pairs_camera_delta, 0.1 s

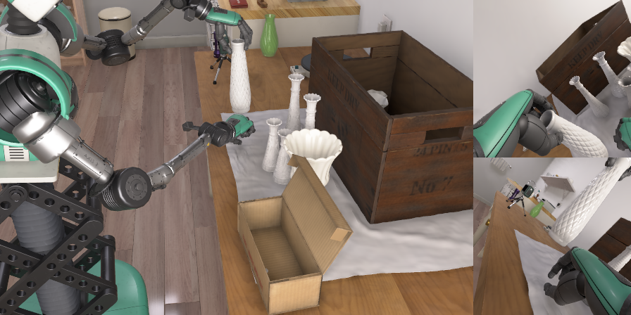R 12 -60 1608, 26 49 84, 39 -84 37, 2, tips 15 36 124, 15 61 126, 6 44 74, -10 40 66, -21 39 60. L 3 -325 1520, 30 76 58, -95 26 15, 32, tips 15 -23 124, 20 -70 125, 4 -70 126, -12 -63 122, -28 -65 109. Camera 858, 0 -83 -55

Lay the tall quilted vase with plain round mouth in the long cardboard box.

R: position x=-1 y=+10 z=+4 rotation rx=-0.7 ry=-0.2 rz=+0.4 grip=+22 thumb thumb_x=+1 thumb_y=-22 thumb_z=+3 index index_x=+0 index_y=+1 index_z=+0 middle middle_x=+0 middle_y=+0 middle_z=+0 ring ring_x=+0 ring_y=+0 ring_z=+0 little little_x=+0 little_y=+0 little_z=+0 | L: position x=+1 y=-19 z=-9 grip=-15 thumb thumb_x=+5 thumb_y=-43 thumb_z=-19 index index_x=+0 index_y=+27 index_z=-10 middle middle_x=+1 middle_y=+16 middle_z=-5 ring ring_x=+0 ring_y=+0 ring_z=+0 little little_x=+0 little_y=+0 little_z=+0
